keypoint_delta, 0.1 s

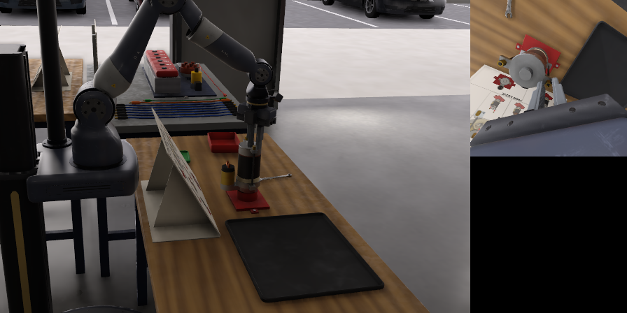R 84 570 1565, -1 100 0, 84 1 -54, 17. Base. Camera 783, 2 36 93, 100 -4 0

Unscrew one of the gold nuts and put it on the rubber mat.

R500501500513499491485499509 B500500500
